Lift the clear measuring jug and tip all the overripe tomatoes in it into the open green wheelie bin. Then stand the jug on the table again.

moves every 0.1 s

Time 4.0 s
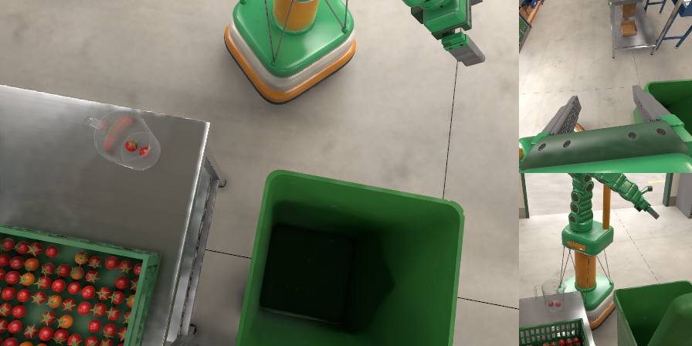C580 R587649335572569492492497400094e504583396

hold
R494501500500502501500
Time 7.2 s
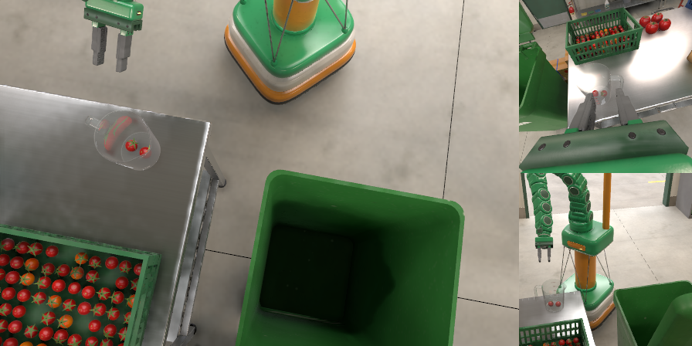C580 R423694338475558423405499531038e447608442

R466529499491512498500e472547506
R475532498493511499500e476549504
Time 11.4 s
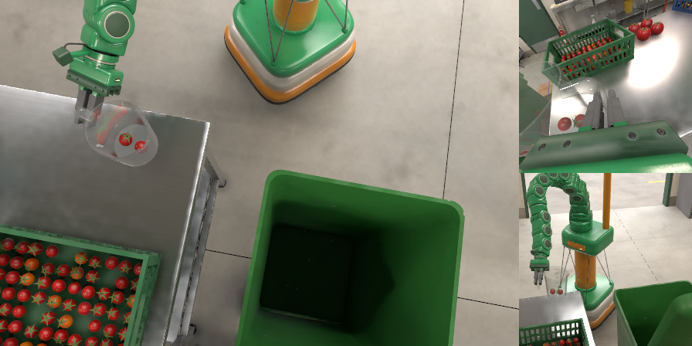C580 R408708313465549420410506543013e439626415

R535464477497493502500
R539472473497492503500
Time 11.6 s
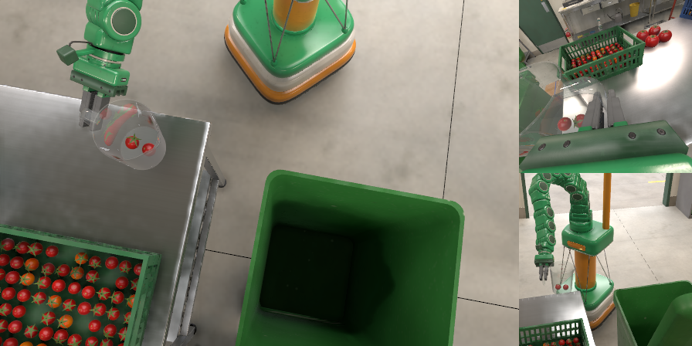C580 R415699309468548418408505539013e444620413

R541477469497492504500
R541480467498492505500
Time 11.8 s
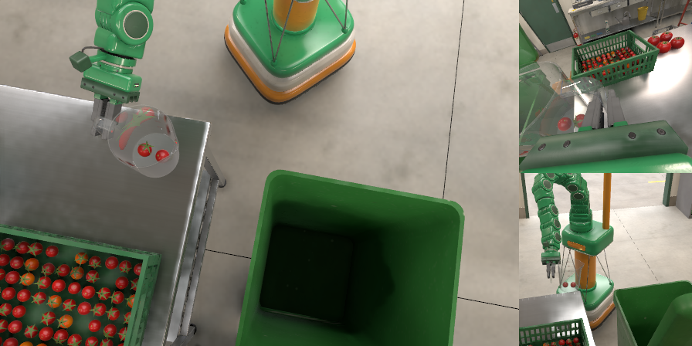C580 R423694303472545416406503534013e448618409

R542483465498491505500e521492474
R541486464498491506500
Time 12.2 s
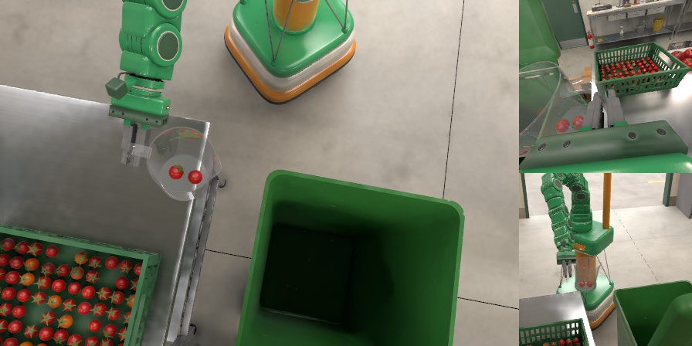C580 R444687285479541411402494520013e459614397

R541491463499492509500
R541492463499493510500
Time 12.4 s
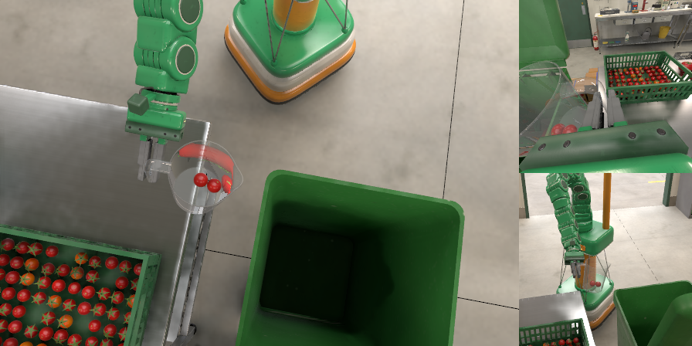C580 R452684277482539410402487514013e465613390

R541493462499493511500
R539494462500494513500
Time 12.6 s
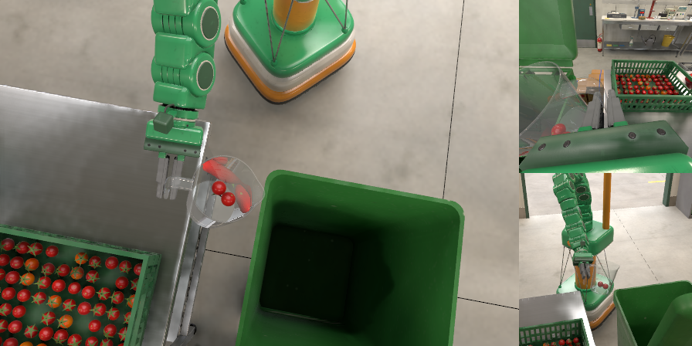C580 R461683269483537409403479509013e473613382

R538494462500496514500
R539495462499496515500
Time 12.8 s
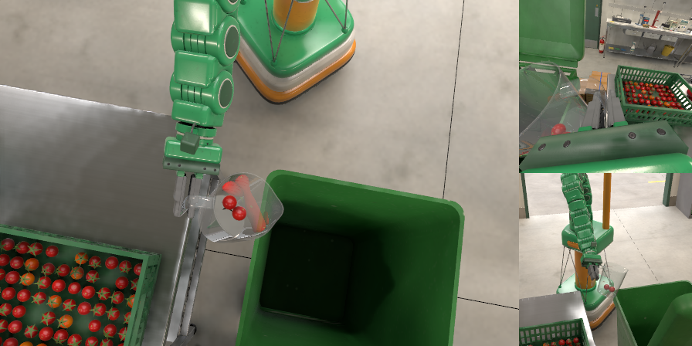C580 R469682261482535408405468506013e483612374

R540498462499496516500
R540500464500497515500
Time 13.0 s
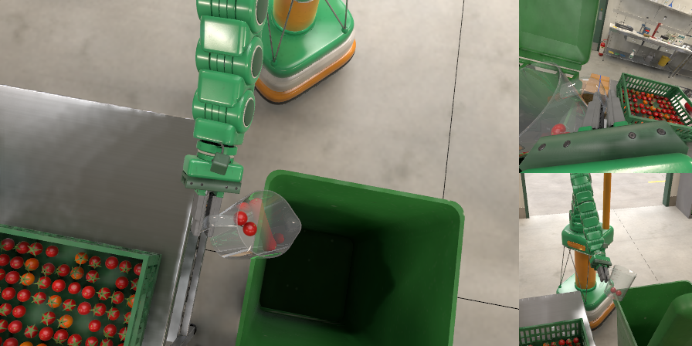C580 R478681253481533407410457503013e495613365

R541499464499497515500
R540500467499497514500
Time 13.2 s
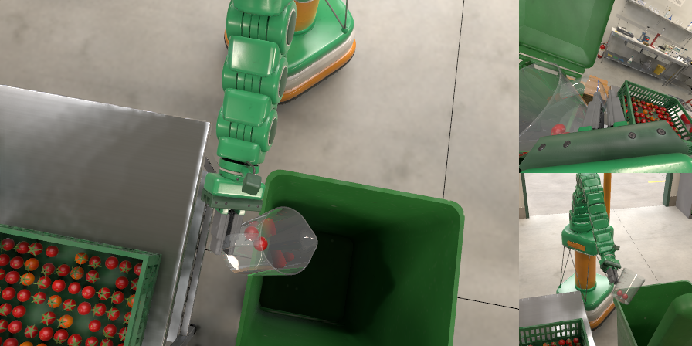C580 R486680245479530407415447502013e507615358

R537504471499497513500
R528502478499497509500
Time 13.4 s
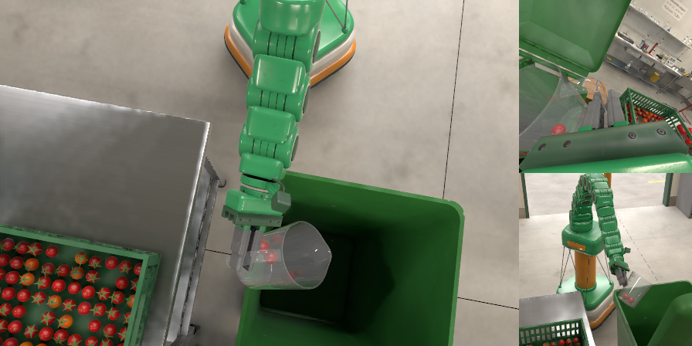C580 R495682239479527406421439500013e517619353

R519501485499498506500e521512490
R509502493e512507495
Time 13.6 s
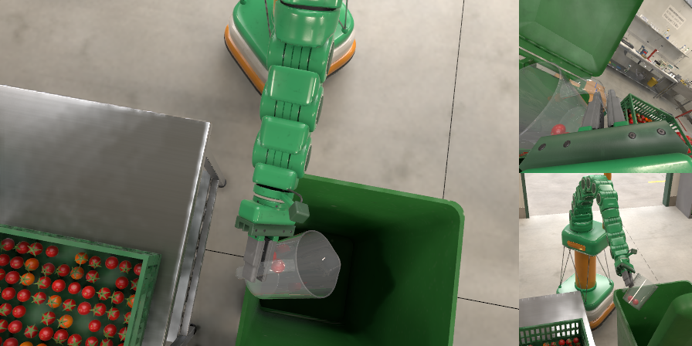C580 R499681235479525406424435500013e522621351

R503503498500500501500
hold
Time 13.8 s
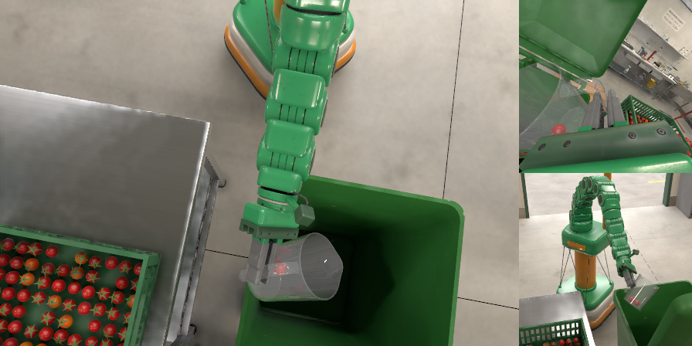C580 R500682234479525406424435500013e523622350

R499500501
hold
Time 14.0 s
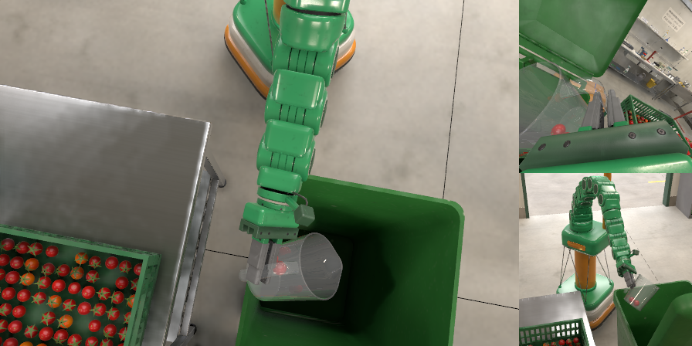C580 R500682234479525406424434500013e523622351

hold
hold
R499499500
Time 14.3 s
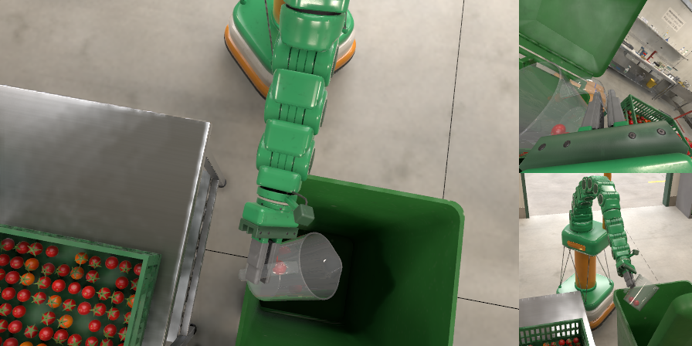C580 R500682235479525406424434500013e523622351

hold
hold
hold
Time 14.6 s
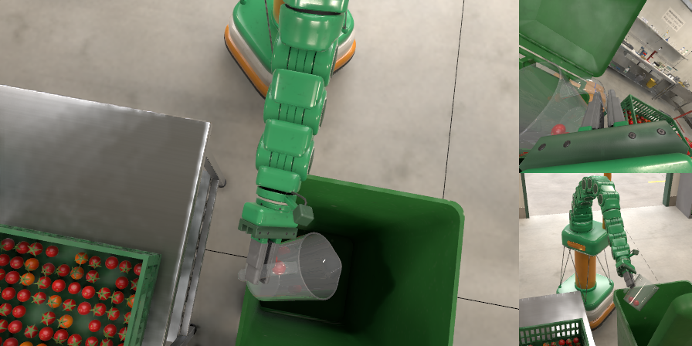C580 R500682234479525406424434500013e522622351

R503500500500500504500
R506500500500500508500
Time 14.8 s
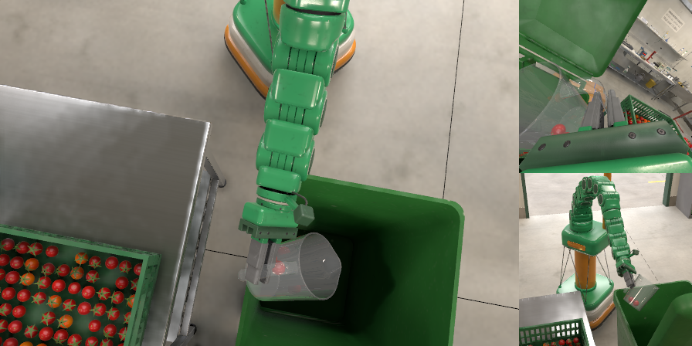C580 R500682234478525406426433499013e523622350

R509500500500500512500
R513500500500499516500
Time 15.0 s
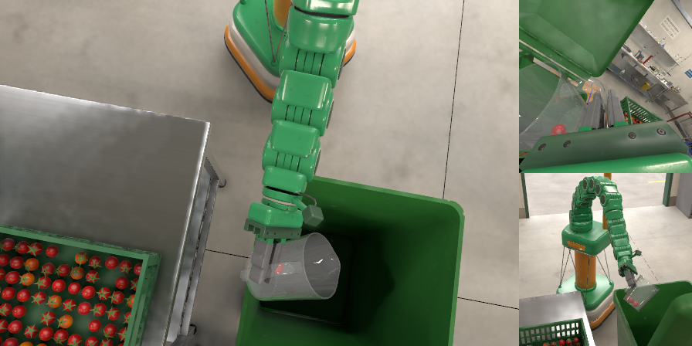C580 R502682234476523406432426499013e527623350

R516502499500499518500
R519503499499499519500
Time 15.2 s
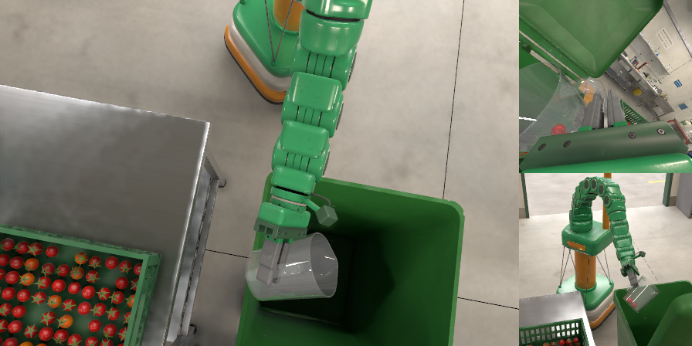C580 R505683234474519405443418499013e532626350

R520505499499499518500
R521505499499499518500
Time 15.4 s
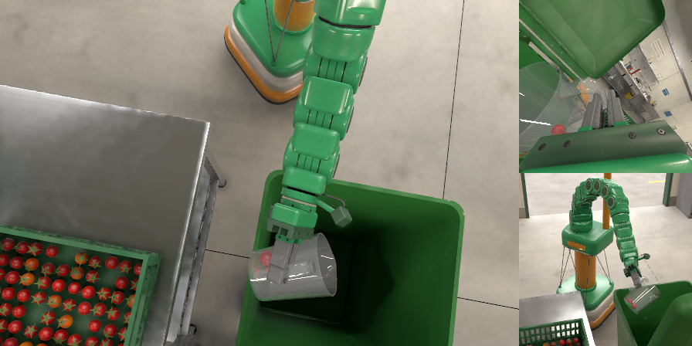C580 R509684234472515405455411499013e537629350

R523505500499499518500
R523505500499499518500
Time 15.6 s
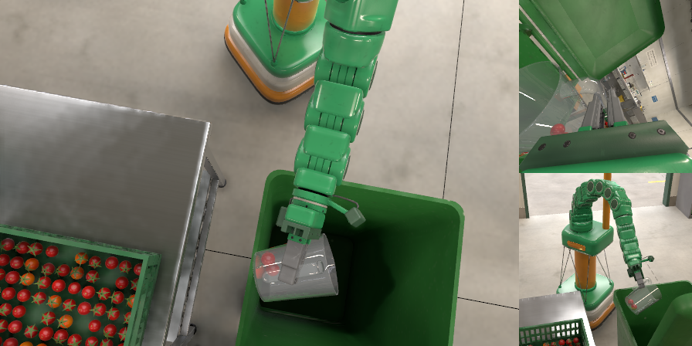C580 R513685234472512405465406499013e542633349

R521502500498499516500
R521500501498498514500
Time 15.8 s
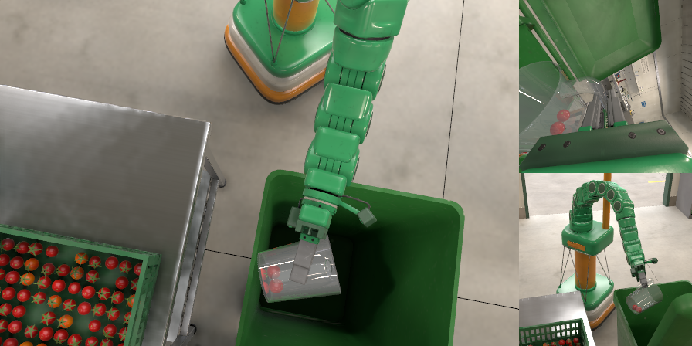C580 R518686234471507404478402500013e546636349

R520497502498498513500
R519495502498499513500
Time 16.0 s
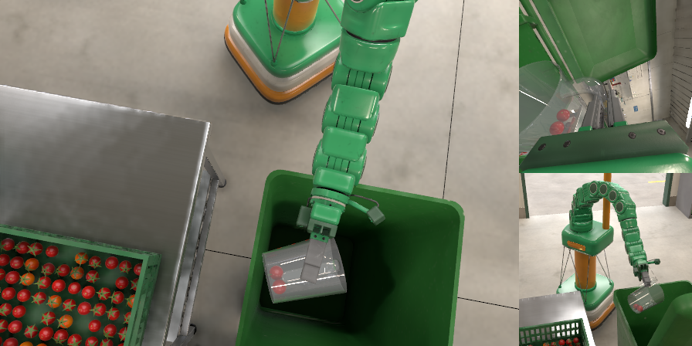C580 R523685234473501404490400501013e549638349

R519495503498499513500
R520495503498498513500
